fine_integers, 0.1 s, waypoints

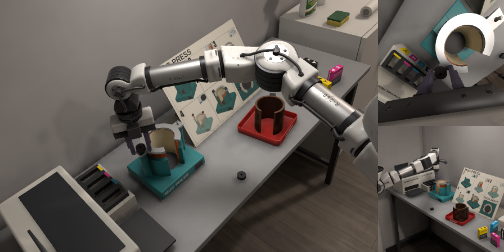R 734 402 163, 0 -1 -100, -14 -99 1, 36. Base. Camera 43 439 816, 72 -20 -66, -36 -93 -12
73424,40180,16314,31277,-2176,59,3579,0,0,0

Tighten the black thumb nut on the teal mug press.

73408,40192,16354,30679,6253,-20,3679,-20,5,-1
